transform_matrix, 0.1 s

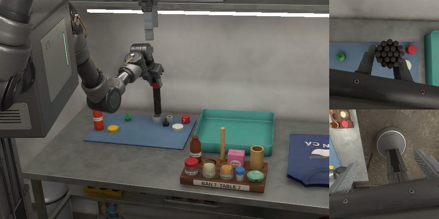R 385 33 657, 0 0 -100, 0 -100 0, 110. L 298 789 195, 20 46 -86, 92 -39 0, 33. Base. Camera 531 -1203 1004, -9 90 -42, 100 8 -5
right matrix: 1.000 -0.001 0.000 0.385 -0.001 -1.000 -0.002 0.033 0.000 0.002 -1.000 0.657; gripper: 0.110
left matrix: 0.341 0.920 0.195 0.298 0.795 -0.393 0.463 0.789 0.502 -0.003 -0.865 0.195; gripper: 0.033
base: 0.000 0.000 0.000

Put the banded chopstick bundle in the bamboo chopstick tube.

right matrix: 1.000 -0.001 0.000 0.385 -0.001 -1.000 -0.001 0.033 0.000 0.001 -1.000 0.657
left matrix: 0.364 0.905 0.219 0.324 0.779 -0.424 0.462 0.761 0.511 0.003 -0.859 0.212; gripper: 0.029
